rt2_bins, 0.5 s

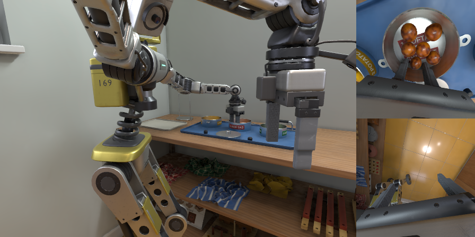R 376 -413 212, 0 0 -100, 0 -100 0, 110. L 439 464 29, 0 0 -100, 51 -86 0, 37. Base. Camera 239 -756 332, -10 97 -20, 99 10 -4

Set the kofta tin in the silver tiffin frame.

0 128 128 128 128 128 128 0 128 125 158 128 128 107 179 128 128 128
